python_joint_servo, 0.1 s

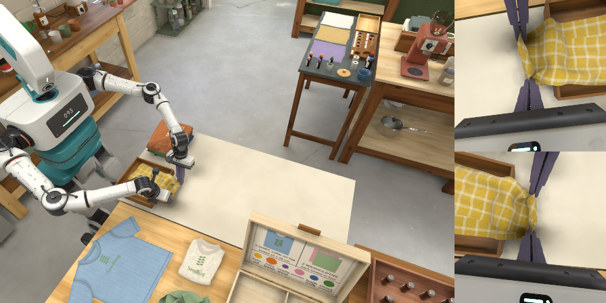R joints 75 20 -87 64 -91 65 -49, 588 -43 826, 10 34 -94, 99 0 10, 2. L joints 80 18 -95 57 -82 69 -54, 583 81 817, 0 -25 -97, -100 0 0, 3. Torso joints 362. Base. Camera 1103 -588 2018, -24 60 -76, 93 37 0
right.servo_j([1.314, 0.343, -1.514, 1.121, -1.585, 1.128, -0.856])
right.gripper.move(0.002)
left.servo_j([1.397, 0.310, -1.666, 0.992, -1.427, 1.204, -0.935])
left.gripper.move(0.003)
torso.move(0.362)
base.move(0.000, 0.000, 0.000)

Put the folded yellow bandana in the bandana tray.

right.servo_j([1.314, 0.342, -1.514, 1.118, -1.584, 1.129, -0.858])
right.gripper.move(0.003)
left.servo_j([1.392, 0.286, -1.661, 0.939, -1.420, 1.210, -0.966])
left.gripper.move(0.043)
